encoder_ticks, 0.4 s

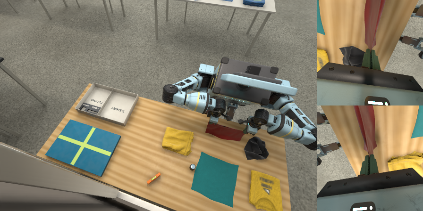R joints 141 37 -90 133 108 -87 6, 347 -118 126, 1 1 -100, 100 -1 1, 2. L joints 129 35 -78 132 104 -98 9, 346 114 125, 0 1 -100, -100 1 0, 2. Torso joints 314. Base. Camera 937 -291 1136, -51 -19 -84, -32 95 -2
3654,2473,1025,3566,3272,1053,2118,2,3518,2441,1161,3555,3237,929,2149,2,314,0,0,2048

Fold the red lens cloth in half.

3648,2473,1043,3527,3326,1031,2081,1,3516,2441,1176,3519,3282,915,2122,1,313,0,0,2048
